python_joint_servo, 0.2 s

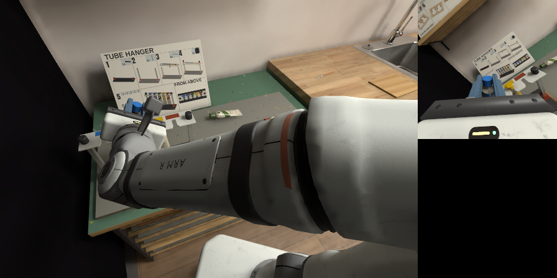R joints -81 -5 133 -106 55 -20, 301 419 332, 87 47 -17, 34 -80 -49, 22. Torso joints 455. Base. Head 14 49. Camera -1 169 624, 64 16 -75, 24 -97 0
arm.servo_j([-1.419, -0.089, 2.318, -1.855, 0.959, -0.355])
arm.gripper.move(0.022)
torso.move(0.455)
base.move(0.000, 0.000, 0.000)
head.move(0.247, 0.855)

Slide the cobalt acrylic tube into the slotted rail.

arm.servo_j([-1.514, 0.052, 2.365, -2.034, 1.076, -0.312])
arm.gripper.move(0.001)
